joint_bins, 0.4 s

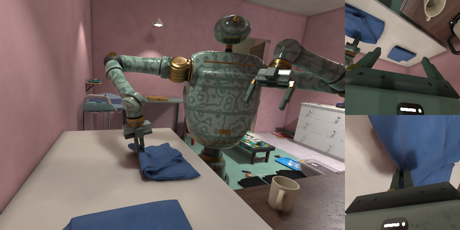R joints 57 98 -87 129 100 -68 30, 245 -400 901, -6 16 -99, -32 93 17, 8. L joints 90 31 -66 129 113 -104 70, 383 21 1153, 27 -42 -86, 85 53 1, 110. Torso joints 368. Base. Camera 956 -344 1227, -97 10 -22, 8 99 7

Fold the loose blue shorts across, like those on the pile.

135 134 147 136 152 104 136 14 128 128 128 128 128 128 128 255 128 128 128 128
